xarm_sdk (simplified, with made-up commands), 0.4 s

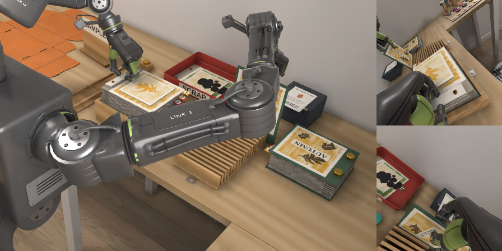R 626 -280 956, -8 1 -100, 100 -1 -8, 16, tips 15 31 125, 24 62 125, 6 62 125, -10 40 66, -21 39 59. L 468 74 889, -4 3 -100, -3 100 3, 8, tips 18 -30 107, 18 -62 108, 6 -45 63, -10 -43 56, -22 -42 51. Base. Camera -381 -716 1632, 66 43 -62, 59 -80 7
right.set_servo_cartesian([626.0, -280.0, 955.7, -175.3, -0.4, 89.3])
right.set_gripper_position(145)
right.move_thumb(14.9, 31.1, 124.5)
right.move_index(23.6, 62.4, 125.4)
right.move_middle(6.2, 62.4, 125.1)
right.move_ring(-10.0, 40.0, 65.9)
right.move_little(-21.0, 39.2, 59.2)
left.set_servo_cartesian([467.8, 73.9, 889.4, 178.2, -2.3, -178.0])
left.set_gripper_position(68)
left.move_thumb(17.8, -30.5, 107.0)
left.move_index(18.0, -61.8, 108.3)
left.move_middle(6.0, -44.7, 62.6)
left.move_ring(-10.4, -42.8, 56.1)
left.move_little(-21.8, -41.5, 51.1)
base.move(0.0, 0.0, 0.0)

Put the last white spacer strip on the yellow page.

right.set_gripper_position(18)
right.move_thumb(15.0, 39.1, 124.5)
right.move_index(23.6, 54.4, 125.4)
right.move_middle(6.2, 55.4, 125.1)
right.move_ring(-10.1, 40.4, 65.7)
right.move_little(-20.7, 39.2, 59.4)
left.set_servo_cartesian([467.9, 74.0, 889.5, 178.2, -2.3, -177.9])
left.set_gripper_position(177)
left.move_thumb(16.7, -22.3, 106.7)
left.move_index(16.9, -71.1, 107.5)
left.move_middle(6.0, -43.7, 67.1)
left.move_ring(-10.4, -41.3, 59.1)
left.move_little(-21.8, -40.6, 53.6)
base.move(0.1, 0.0, 0.0)
